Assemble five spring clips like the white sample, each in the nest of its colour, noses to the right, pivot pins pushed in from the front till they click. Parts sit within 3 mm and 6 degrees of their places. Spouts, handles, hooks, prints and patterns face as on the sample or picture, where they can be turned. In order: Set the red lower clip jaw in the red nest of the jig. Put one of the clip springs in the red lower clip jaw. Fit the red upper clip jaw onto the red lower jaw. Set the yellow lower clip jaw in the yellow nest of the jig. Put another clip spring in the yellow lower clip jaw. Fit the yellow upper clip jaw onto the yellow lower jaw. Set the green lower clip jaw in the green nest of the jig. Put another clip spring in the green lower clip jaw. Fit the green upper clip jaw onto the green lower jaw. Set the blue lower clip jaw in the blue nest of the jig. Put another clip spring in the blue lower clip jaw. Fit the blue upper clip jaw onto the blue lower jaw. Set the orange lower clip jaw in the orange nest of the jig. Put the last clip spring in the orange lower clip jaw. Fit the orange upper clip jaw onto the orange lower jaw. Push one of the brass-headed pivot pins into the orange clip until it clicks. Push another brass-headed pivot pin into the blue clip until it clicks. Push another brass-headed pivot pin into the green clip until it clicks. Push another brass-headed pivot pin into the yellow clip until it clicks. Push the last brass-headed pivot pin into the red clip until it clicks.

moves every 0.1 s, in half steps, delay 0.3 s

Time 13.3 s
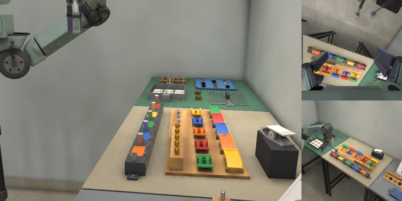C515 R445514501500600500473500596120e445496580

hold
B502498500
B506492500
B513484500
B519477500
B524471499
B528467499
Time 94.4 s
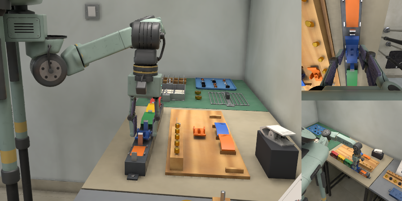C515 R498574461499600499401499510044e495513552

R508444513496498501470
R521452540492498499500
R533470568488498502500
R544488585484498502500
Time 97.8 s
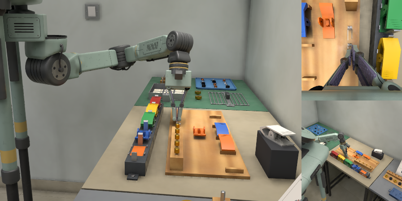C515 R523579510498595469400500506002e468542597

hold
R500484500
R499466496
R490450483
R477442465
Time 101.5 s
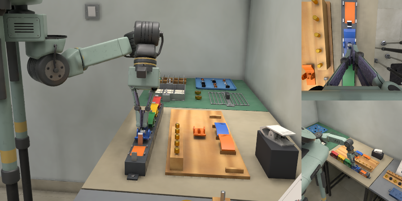C515 R496571468497595470400499508005e487525575

R500500500500500500492
hold
hold
hold
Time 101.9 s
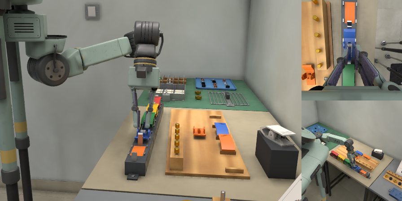C515 R496571468497595470400499508015e487525575

hold
hold
R500486500
R504468501500500500538
R525450507504500499500
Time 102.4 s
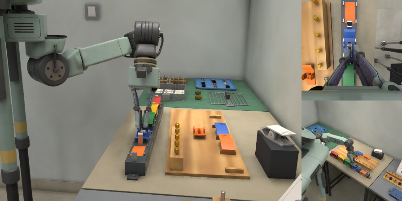C515 R496571468497595470400499508006e487525575

R549446516508500499500
R572458523512500500500
R586476527514500500500
R597490529516500498500
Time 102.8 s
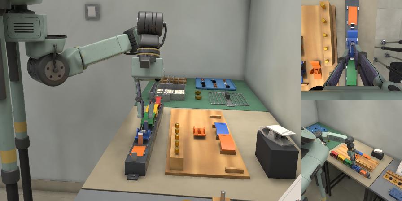C515 R501561469497596473400500508021e487520573

R597502531516498498500
R599510531514498498500
R595516530514498496500
R595522532514498496500
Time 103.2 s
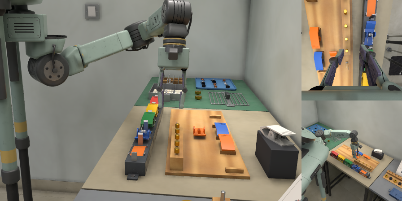C515 R519558475497598482400499508044e489518569

R595526530514500496500
R588536527514500498500
R578542524512500498500
R553542517508500497500
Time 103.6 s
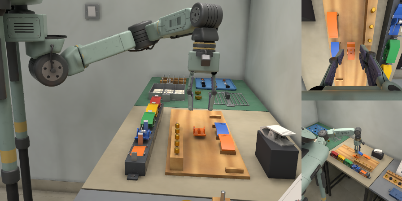C515 R540562482498600492400498507044e492517562

R525534509
R508520503
hold
hold
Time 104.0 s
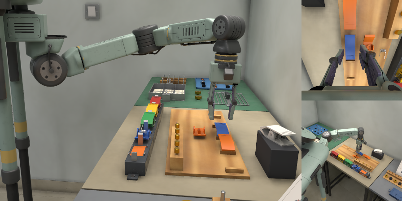C515 R554571486498600499400498507044e497521555

hold
hold
hold
hold
R502510500
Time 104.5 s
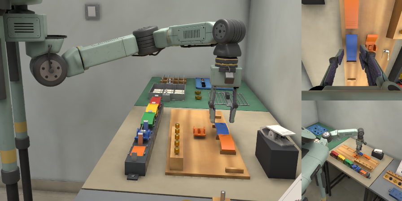C515 R555571486499600499400499507044e497522555

R502520498
R500526498
R500524500
hold
R500504500
R500500500500500500460
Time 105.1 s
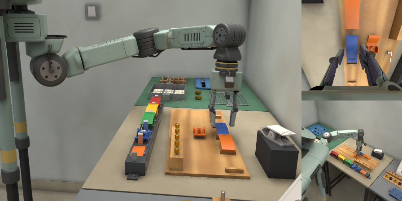C515 R555576486499600499400499507044e497524555

R500500500500500500460
R500502500500500500460
R500500500500500500460
R500500500
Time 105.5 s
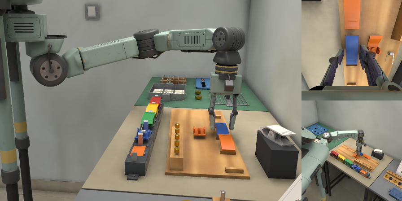C515 R555577486499600499400499507043e497524555

hold
hold
hold
R498486498
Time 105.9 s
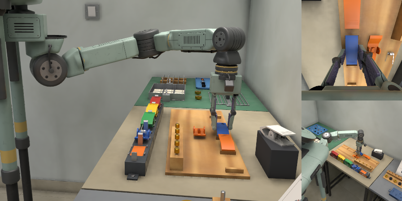C515 R555577486499600499400499507034e497524555

R494470497
R470458486
R444452475
R427456469
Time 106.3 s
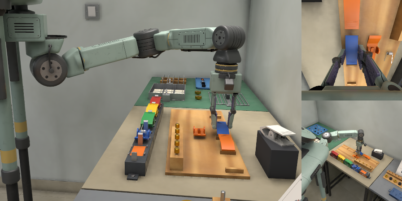C515 R554574486499600499400499507034e497523555

R417462465e491482507
R414472463500502502500e493484505
R412476461e494482501
R412480461
